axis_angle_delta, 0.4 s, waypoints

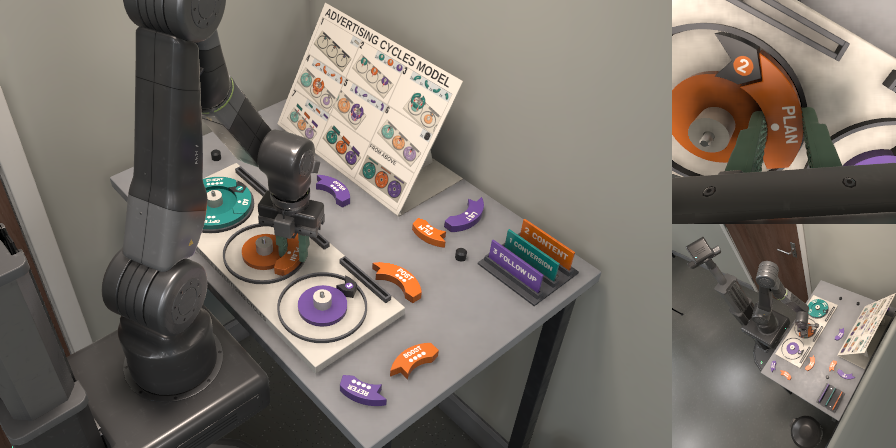R 354 55 46, -1 0 -100, 53 -85 -1, 30. Base. Camera -210 -767 1040, 46 57 -68, 77 -63 0

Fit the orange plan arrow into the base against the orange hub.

position: 0.1 0.0 -0.2; rotation: -0.07 -0.06 1.00 1.6; gripper: 4.2
base: 0.0 0.0 0.0
